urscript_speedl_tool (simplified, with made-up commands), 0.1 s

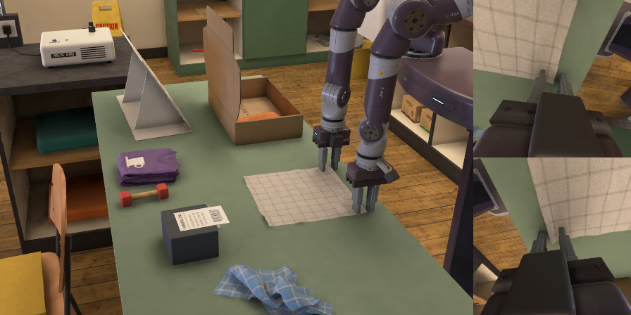R 259 802 1471, -3 100 -1, -97 -3 -26, 28. L 319 802 1249, -2 100 -2, 97 2 26, 28. Base. Camera 815, 0 47 89, 100 1 0

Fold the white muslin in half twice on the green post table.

right: speedl(in_tool([0.001, 0.013, -0.004, 0.00, 0.00, 0.00]), a=5)
right: rq_move(193)
left: speedl(in_tool([0.001, -0.015, -0.003, 0.00, 0.00, 0.00]), a=5)
left: rq_move(193)
set_base([0.000, 0.000, 0.00])
